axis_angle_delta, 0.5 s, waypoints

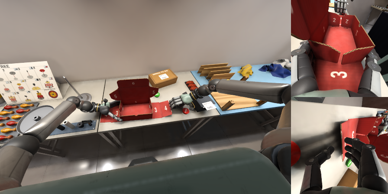R 493 -279 38, 3 73 -68, 2 68 73, 28, tips 0 -23 145, 23 22 147, 0 22 147, -23 22 147. L 518 108 37, -7 -94 -33, -100 6 4, 126, tips 0 81 142, 23 -73 146, 0 -74 146, -23 -74 146. Base. Head -9 52. Camera 129 -12 662, 61 -9 -79, -15 -99 0

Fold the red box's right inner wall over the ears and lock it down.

right position: 0.3 4.6 -0.8; rotation: 0.44 -0.20 -0.87 0.9; gripper: 1.3; thumb: 0.0 0.8 0.0; index: 0.0 -0.7 0.0; middle: 0.0 -0.8 0.0; ring: 0.0 -0.6 0.0
left position: 0.0 0.0 0.0; gripper: 12.2; thumb: 0.0 -1.4 0.6; index: 0.0 0.2 0.1; middle: 0.0 0.7 0.2; ring: 0.0 1.3 0.4
base: 0.0 0.0 0.0
head: 0.1 0.0
